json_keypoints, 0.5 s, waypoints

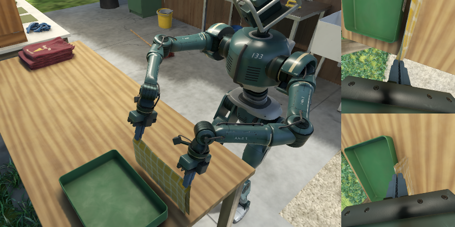R 635 -93 181, 31 -1 -95, -95 -1 -31, 2. L 633 206 179, 30 1 -95, -95 0 -30, 2. Base. Camera 1027 591 926, -50 -60 -62, -77 64 0
{"right": {"points": [597.5, -92.1, 295.2, 645.7, -93.0, 184.8, 624.8, -93.1, 177.9]}, "left": {"points": [596.1, 205.0, 293.7, 622.2, 206.1, 176.1, 643.1, 206.0, 182.8]}, "base": [0.0, 0.0, 0.000]}

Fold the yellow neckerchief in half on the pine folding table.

{"right": {"points": [593.0, -91.7, 291.9, 641.0, -92.5, 181.5, 622.1, -92.7, 175.0]}, "left": {"points": [591.0, 205.2, 291.2, 619.4, 206.5, 174.2, 638.4, 206.4, 180.5]}, "base": [0.0, 0.1, 0.000]}
